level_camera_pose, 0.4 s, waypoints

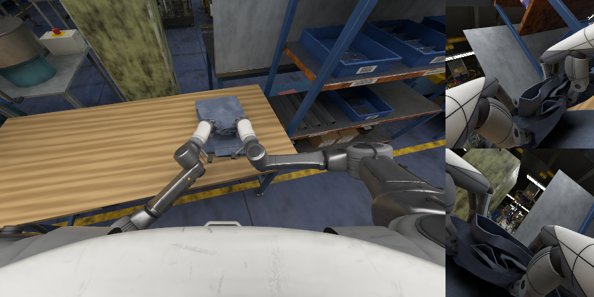R 66 574 499, -17 71 68, -16 -70 69, 10, tips 15 28 135, 26 54 136, 7 55 137, -11 52 131. L -35 574 482, 34 69 63, -23 71 -66, 8, tips 15 -31 136, 26 -54 136, 8 -56 137, -11 -52 132. Base. Head 0 57. Camera 693, 0 84 54, 100 0 0
R517643375483571568484430569010t500500500i500500500m500500500r500500500 L491643370534569563477571434008t500500500i500500500m500500500r500500500 B500500500 E500500

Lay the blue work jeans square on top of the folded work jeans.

R517647370482568571485427566000t502520495i498493497m499493496r500499500 L492647366534567566476574437000t503479495i497509496m499507497r500501500
